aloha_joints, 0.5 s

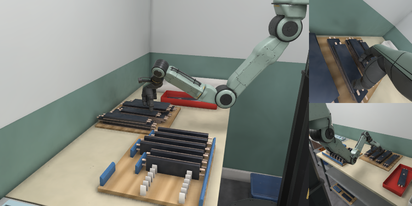R joints -7 30 89 -35 -102 58, 702 -29 912, 0 0 -100, 45 -89 0, 75, tips 20 9 148, 31 103 150, 9 103 150, -13 49 80. Torso joints 631. Base. Camera 416 1432 1443, 16 -93 -33, -98 -18 2
[-0.130, 0.523, 1.549, -0.617, -1.779, 1.010, 0.65, 0.020, 0.009, 0.148, 0.031, 0.103, 0.150, 0.009, 0.103, 0.150, -0.013, 0.049, 0.080, 0.631, 0.000, 0.000, 0.000]

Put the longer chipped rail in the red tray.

[-0.021, 0.755, 1.112, -0.683, -1.844, 1.445, 0.65, 0.020, 0.008, 0.148, 0.031, 0.102, 0.150, 0.009, 0.103, 0.150, -0.013, 0.049, 0.080, 0.631, 0.000, 0.000, 0.000]
